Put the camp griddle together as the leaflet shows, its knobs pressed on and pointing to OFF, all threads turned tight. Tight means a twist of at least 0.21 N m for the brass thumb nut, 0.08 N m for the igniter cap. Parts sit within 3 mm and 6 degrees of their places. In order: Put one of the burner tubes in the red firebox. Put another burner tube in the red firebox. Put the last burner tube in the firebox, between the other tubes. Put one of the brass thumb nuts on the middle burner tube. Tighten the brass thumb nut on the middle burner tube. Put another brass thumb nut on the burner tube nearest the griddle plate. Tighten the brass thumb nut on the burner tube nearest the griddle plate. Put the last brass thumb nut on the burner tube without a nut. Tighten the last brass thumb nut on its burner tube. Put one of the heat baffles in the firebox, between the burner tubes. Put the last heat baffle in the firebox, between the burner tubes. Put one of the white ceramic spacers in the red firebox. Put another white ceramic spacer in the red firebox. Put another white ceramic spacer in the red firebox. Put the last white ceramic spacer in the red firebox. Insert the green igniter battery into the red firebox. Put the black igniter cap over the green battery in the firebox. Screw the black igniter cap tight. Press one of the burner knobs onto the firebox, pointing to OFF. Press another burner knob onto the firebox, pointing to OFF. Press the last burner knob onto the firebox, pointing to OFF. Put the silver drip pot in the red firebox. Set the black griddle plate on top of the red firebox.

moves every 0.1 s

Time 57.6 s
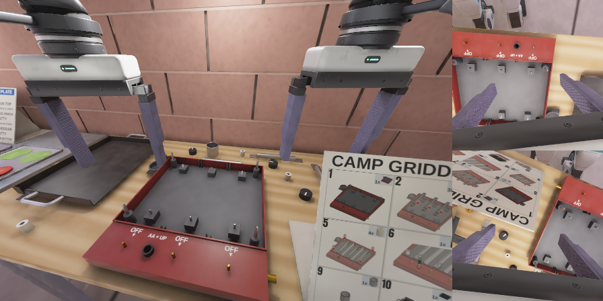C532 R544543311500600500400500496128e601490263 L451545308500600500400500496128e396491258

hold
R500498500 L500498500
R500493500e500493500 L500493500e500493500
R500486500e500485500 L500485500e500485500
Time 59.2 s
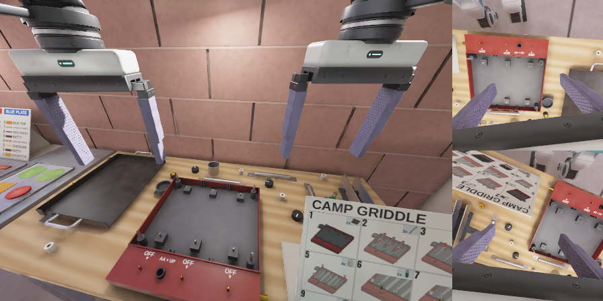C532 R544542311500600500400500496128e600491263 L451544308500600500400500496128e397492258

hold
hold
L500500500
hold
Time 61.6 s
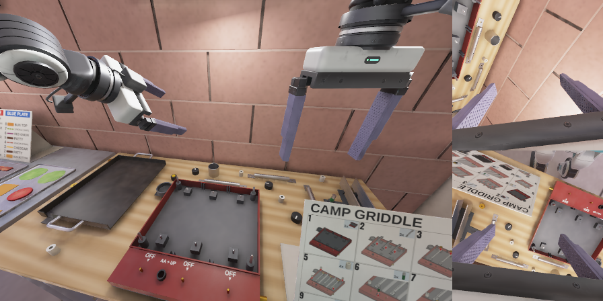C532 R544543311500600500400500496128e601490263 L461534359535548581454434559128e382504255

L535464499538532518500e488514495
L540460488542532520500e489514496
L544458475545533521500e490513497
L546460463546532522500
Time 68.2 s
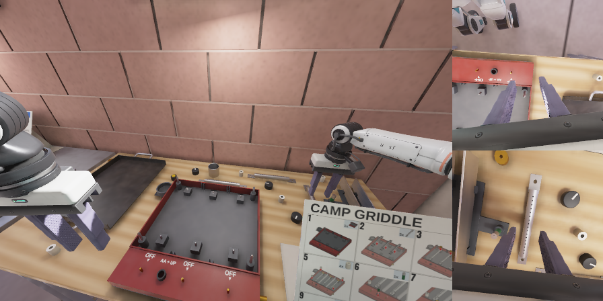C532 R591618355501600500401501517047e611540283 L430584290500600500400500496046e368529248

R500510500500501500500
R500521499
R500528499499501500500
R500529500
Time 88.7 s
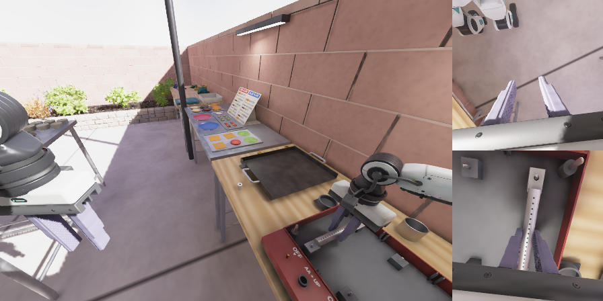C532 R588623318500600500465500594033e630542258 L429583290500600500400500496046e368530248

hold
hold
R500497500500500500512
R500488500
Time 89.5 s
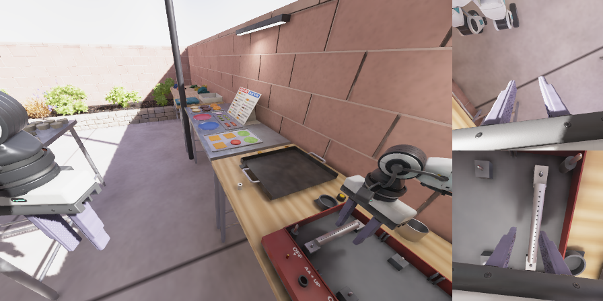C532 R594616314500600500473500596046e632541252 L430583290500600500400500496046e368530248

R544496472500519500500
R550498469499521500500
R552499468499522500500
R552500468500523500500
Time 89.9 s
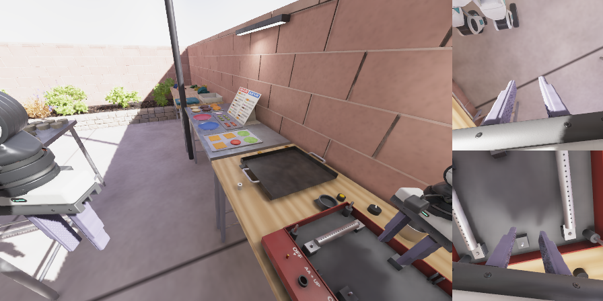C532 R616615301499600500506500600046e637544231 L429583290500600500400500496046e368530248

R552500469500524499500
R552500470499524499500e497510463
R552500470499524499500
R553500470500524500500
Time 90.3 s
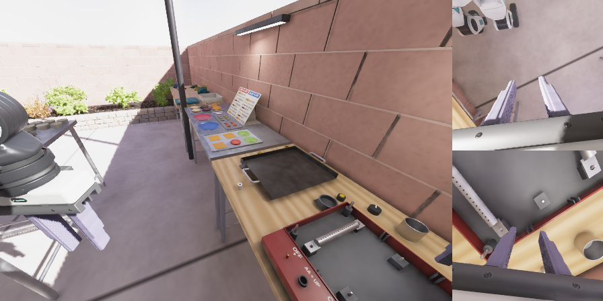C532 R639615287499600500542500591046e637548214 L429583290500600500400500496046e368530248

R553500470500524499500
R552500470500524499500
R552500470499524499500e496505486
R552500469499523499500e497504490
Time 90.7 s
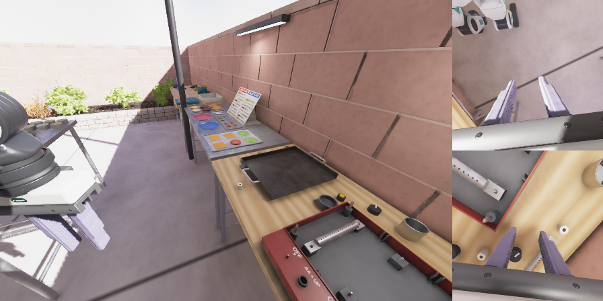C532 R662615274499600500572501570046e635549205 L429583290500600500400500496046e368530248

R552500469500523499500e498501493
R551501469500522499500e500501499
R548503471500520499500e501501503
R537506477500515499500
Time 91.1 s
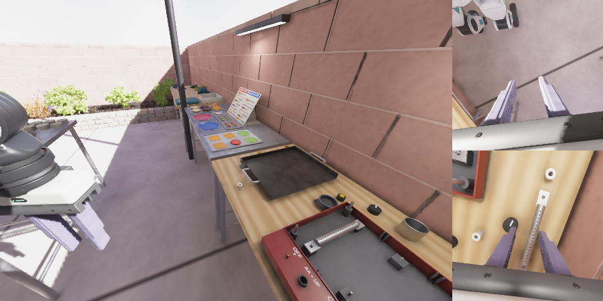C532 R683616261499600500590501543046e634550204 L429583290500600500400500496046e368529248

R525508484500510499500
R512505493499505499500
R504502499
hold
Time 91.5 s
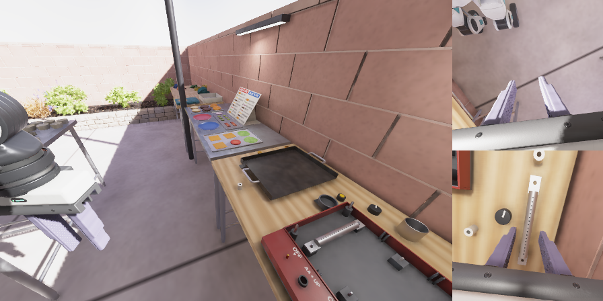C532 R688618258500600500593501537046e635549205 L429583290500600500400500496046e368530248

hold
hold
hold
R500510500
R500521499500501500500
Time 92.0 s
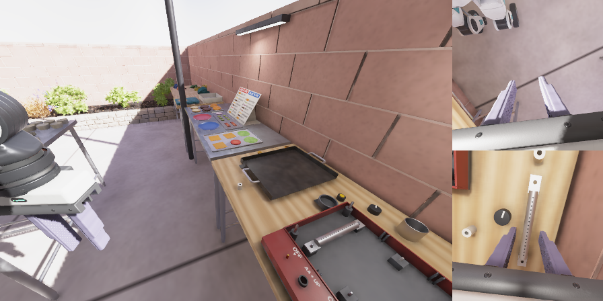C532 R688621258500600499593500537046e635550205 L430583290500600500400500496046e369530248

R501527499
R501529500e500505503
R500524500
R499516500
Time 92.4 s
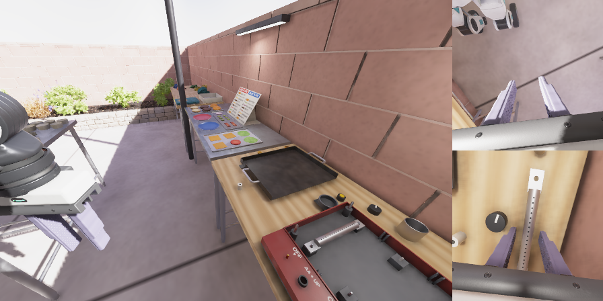C532 R688632257500600499593500537046e635551206 L429583290500600500400500496046e368530248

R500508500
hold
hold
R500500500500501500460
R500500500500501500460
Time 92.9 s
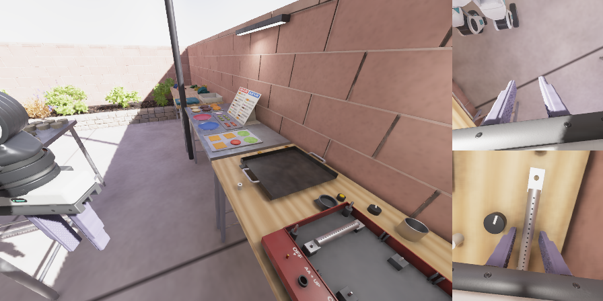C532 R688633257500600500593500536046e635551207 L429583290500600500400500496046e368530248

R500500500500500500460
R500500500500500500460
R500500500500500500477
hold
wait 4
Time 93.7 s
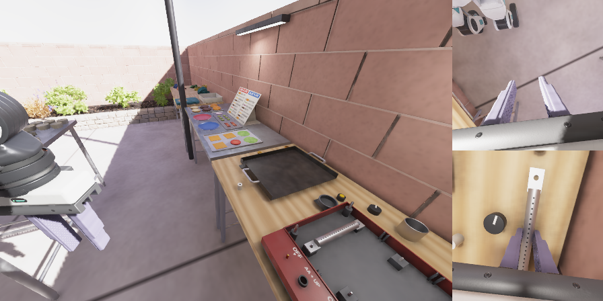C532 R688633257500600500593500536021e635551207 L429583290500600500400500496046e368530248

R499487500500499500500
R496474501500498500500
R486465505500494500500e497499489
R475463510500488500500e496501487
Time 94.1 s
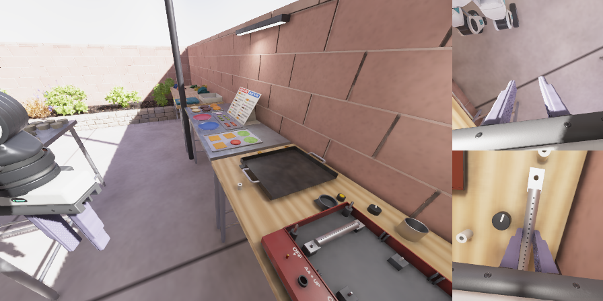C532 R686624258500600500592500540021e634550204 L429583290500600500400500496046e368530248

R463470515500482500500
R453481518500478501500
R448491520500475501500e497502492
R446496521500474501500
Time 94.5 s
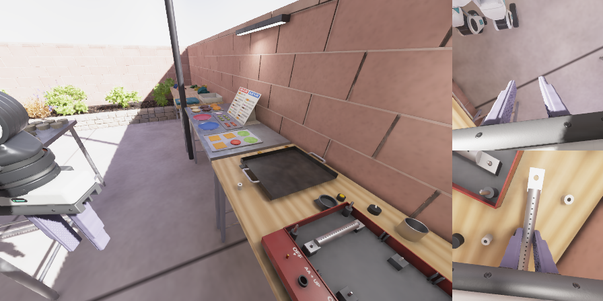C532 R667614266501600500574499567021e633551198 L429583290500600500400500496046e368530248

R446498521500474501500
R446498521500474502500e502499505
R445498521500473502500e503500509
R446498520499473501500e505498514
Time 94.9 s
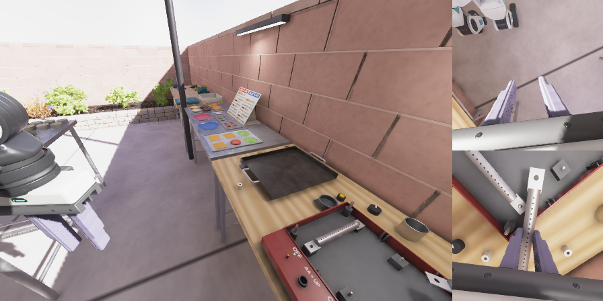C532 R643613274501600500542500591021e633551200 L429584290500600500400500496046e368530248

R446498520500473501500e506496519
R446499520500473501500e506498523
R446498520500473501500
R447498520500474501500
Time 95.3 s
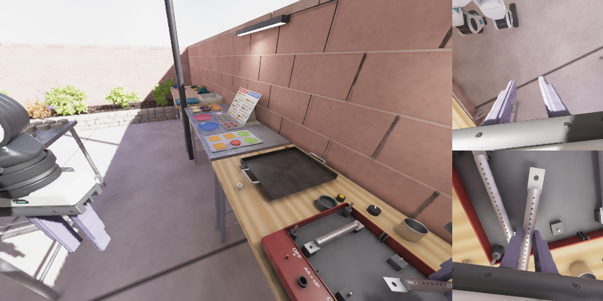C532 R620613283501600500502500600021e636549210 L429584290500600500400500496046e368530248

R448502518500475501500
R453504518500477501500
R466510513500483501500
R479513508500490501500
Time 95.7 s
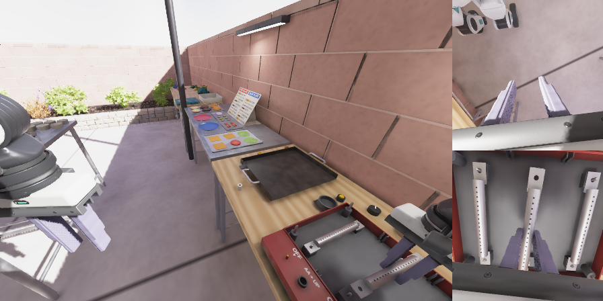C532 R600615290501600499469501595021e638545226 L429584290500600500400500496046e368530248

R491509503
R498503501501499500500
hold
R501499499500500500500
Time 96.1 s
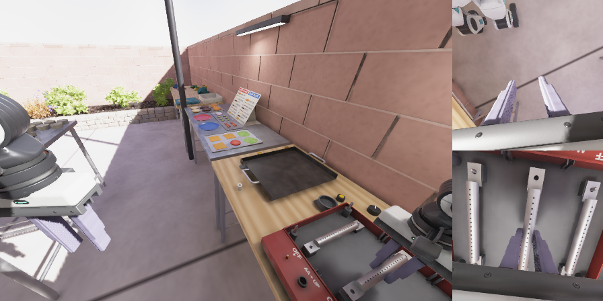C532 R597618291500600500465500594021e638545228 L429584290500600500400500496046e368530248

R501500500
R501502500
R501504500
R501504500
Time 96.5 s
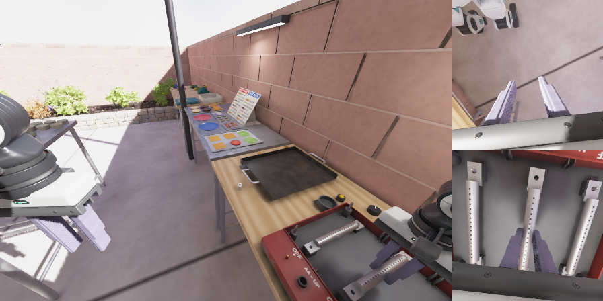C532 R598619291500600500465500594021e638545228 L429584290500600500400500496046e368530248

R501504501500499500500
R500504501
R500505500500500500500
R500505500
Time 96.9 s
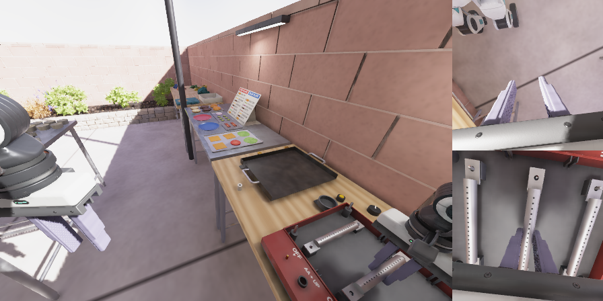C532 R598621291500600500465500594021e638545228 L429584290500600500400500496046e368530248

R500504500
R500504500
R500505500
R500505500
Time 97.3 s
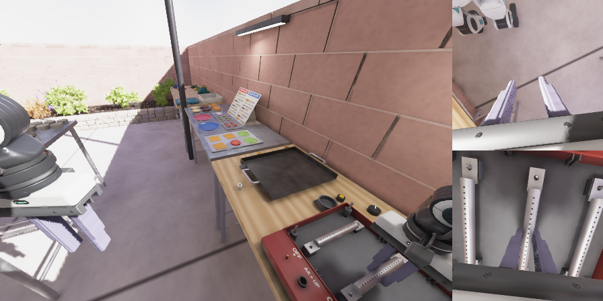C532 R598623291500600500465500594021e637545228 L429584290500600500400500496046e368530248

R500504500
R500502500
hold
hold
R499501499500500500513
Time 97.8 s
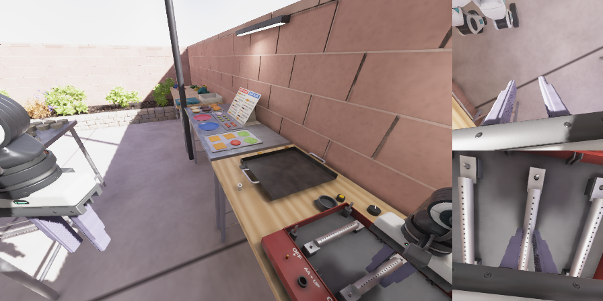C532 R598624291501600500465500594021e638545229 L429584290500600500400500496046e368530248

hold
hold
R500501500
hold
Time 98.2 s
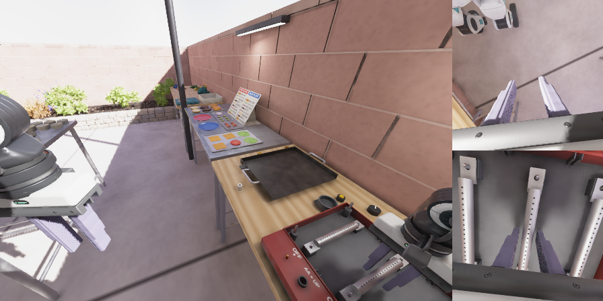C532 R598624291501600500465500594034e637545229 L429584290500600500400500496046e368530248

hold
R500495500e500504498
R500485500
R501479503500501500512
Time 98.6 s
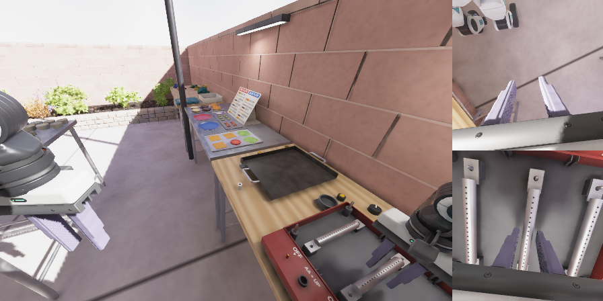C532 R598619291500600500465500594044e638545228 L429583290500600500400500496046e368530248

R504480508500502500500
R507485514500503500500
R508489518500504500500
R506492514500503500500
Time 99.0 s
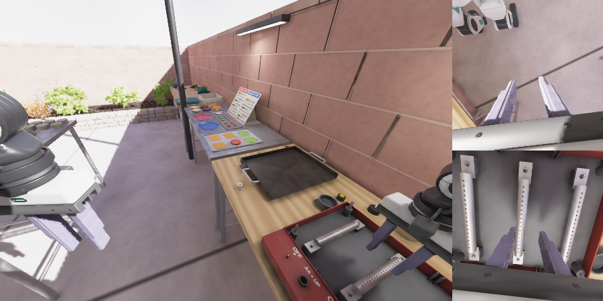C532 R601613297500600500470500595046e637544231 L429583290500600500400500496046e368529248

R503496507
R501499502500501500500
R500500500
R500500500500500500500
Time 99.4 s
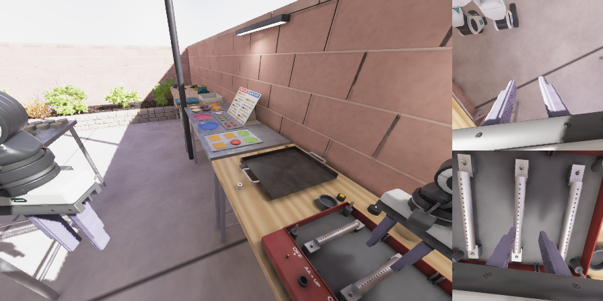C532 R601612298500600500471500596046e637544233 L429583290500600500400500496046e368529248

B503500503
B511500513
B523501527
R499501502 L499501502 B535501541
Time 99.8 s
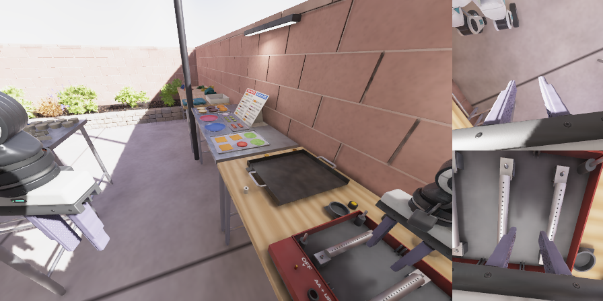C532 R601612299500600500471500596046e637544229 L429583290500600501400500496046e369530249

R498501502 B544502553
B552503562
R499500501 L499500500 B557504568
L499501500 B560504572
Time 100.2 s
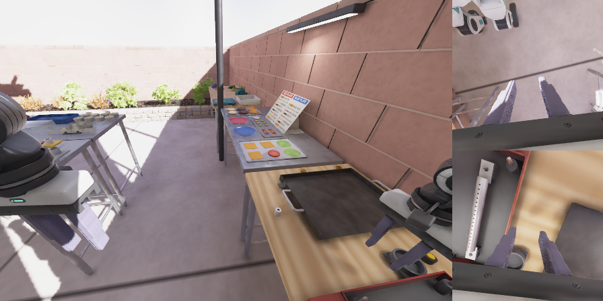C532 R601612299500600500470500596046e638544226 L429583290500600500400500496046e369530248

B560504572
B557504569
B552503563
B545502555
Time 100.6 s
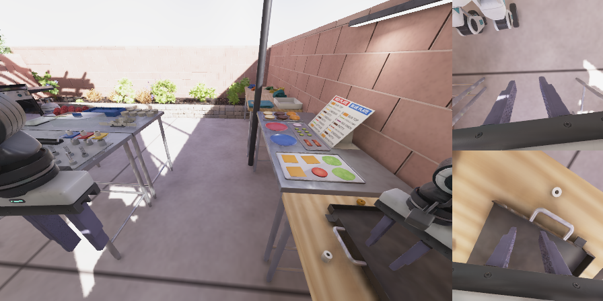C532 R601612299500600500470501596046e638544227 L429583289500600500400500496046e369530248

B536502544
B526501532
R501499498 L500499499 B514500518
L501499500 B506500504
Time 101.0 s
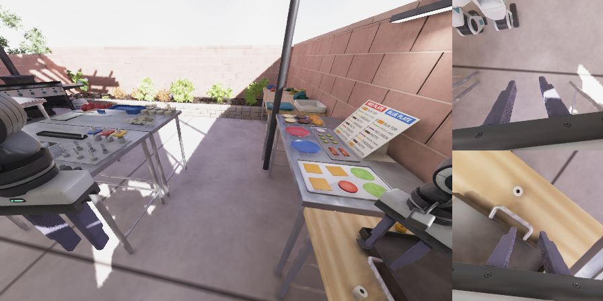C532 R601612298500600499471501596046e637544232 L429583290500600500400500496046e369530247

R501500497 B510500491
R500500499 B521500482
B534499474
B546499466
